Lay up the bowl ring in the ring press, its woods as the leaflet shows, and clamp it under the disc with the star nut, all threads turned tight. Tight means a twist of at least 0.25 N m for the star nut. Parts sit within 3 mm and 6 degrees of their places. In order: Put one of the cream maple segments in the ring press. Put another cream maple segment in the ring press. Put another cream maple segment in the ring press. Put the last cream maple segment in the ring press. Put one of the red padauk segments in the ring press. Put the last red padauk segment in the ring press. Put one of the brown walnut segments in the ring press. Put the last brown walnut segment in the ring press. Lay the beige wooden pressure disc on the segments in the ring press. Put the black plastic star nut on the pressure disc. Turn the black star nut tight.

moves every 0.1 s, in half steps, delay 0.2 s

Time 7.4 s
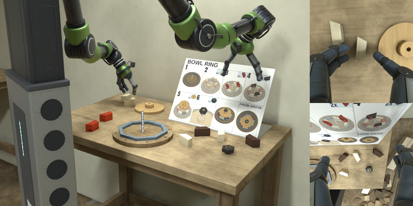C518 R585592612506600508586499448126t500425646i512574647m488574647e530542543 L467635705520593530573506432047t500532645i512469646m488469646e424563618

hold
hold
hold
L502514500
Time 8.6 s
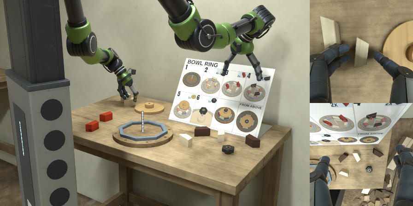C518 R585591612506600508586499448126t500425646i512574647m488574647e530543543 L467645707520593530574506433047t500532645i512469646m488469646e426562622

Lt500497500i500504500m500504500
Lt500489500i500511500m500511500
Li500511500m500511500
Lt500489500i500511500m500511500
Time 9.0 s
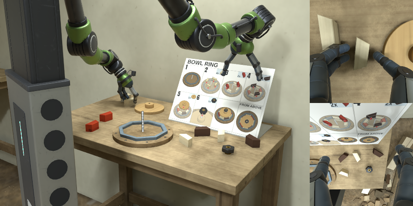C518 R585591611506600508586499448126t500425646i512574647m488574647e530543543 L467646707520593530574506433045t500532645i512470646m488470646e426562623

Lt500500501i500501500m500501500
Lt500496499i500503499m500503499
Lt500491497i500506498m500506498
Lt500488495i500509497m500509497
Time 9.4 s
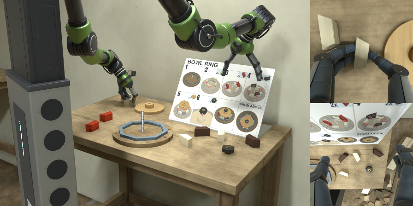C518 R585591612506600508586499448126t500425646i512574647m488574647e530543543 L467646707520593530574506433025t500522646i512480647m488480647e426562623

Lt500490496
Lt500490497i500510497m500510497
hold
hold
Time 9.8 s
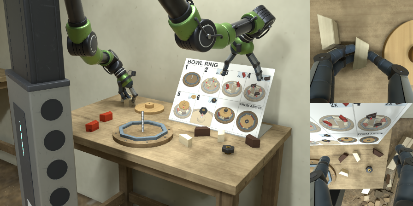C518 R585591612506600508586499448126t500425646i512574647m488574647e530543543 L467646707520593530574506433022t500519644i512481646m488481646e426562623

R492512488505498497500t500508500i500492500m500492500 L500482498
R484526478511494494500t500512500i500488500m500488500 L500464498
R471544463525490489500t500511500i500489500m500489500 L501446496
R459552451539484481500t500510499i500490499m500490499 L501436494
